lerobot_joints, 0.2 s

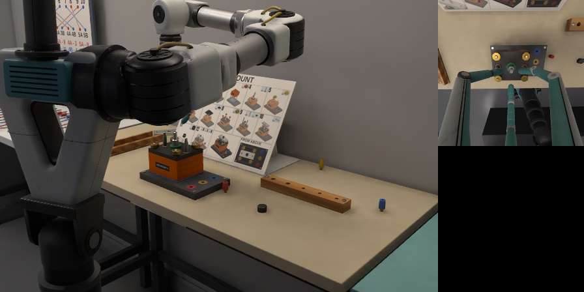R joints 103 22 -88 88 -82 97 28, 515 19 182, 0 -1 -100, -78 -63 1, 41, tips 0 -27 199, 23 13 200, -23 14 200. Torso joints 308. Base. Camera -668 -609 532, 88 36 -31, 38 -92 -1
{"j1.pos": 102.8, "j2.pos": 21.6, "j3.pos": -87.7, "j4.pos": 88.0, "j5.pos": -82.2, "j6.pos": 96.5, "j7.pos": 28.1, "grip.pos": 24, "thumb_x.pos": 0.0, "thumb_y.pos": -27.2, "thumb_z.pos": 199.4, "index_x.pos": 23.4, "index_y.pos": 13.2, "index_z.pos": 199.6, "middle_x.pos": -23.4, "middle_y.pos": 13.7, "middle_z.pos": 199.5, "t1.pos": 308.4, "forward.pos": 0.0, "left.pos": 0.0, "turn_left.pos": 0.0}

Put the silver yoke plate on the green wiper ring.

{"j1.pos": 103.0, "j2.pos": 21.5, "j3.pos": -87.5, "j4.pos": 87.4, "j5.pos": -81.7, "j6.pos": 97.0, "j7.pos": 27.8, "grip.pos": 25, "thumb_x.pos": 0.0, "thumb_y.pos": -28.0, "thumb_z.pos": 199.7, "index_x.pos": 24.9, "index_y.pos": 14.2, "index_z.pos": 199.9, "middle_x.pos": -25.0, "middle_y.pos": 14.5, "middle_z.pos": 199.8, "t1.pos": 308.3, "forward.pos": -0.2, "left.pos": 0.0, "turn_left.pos": 0.0}
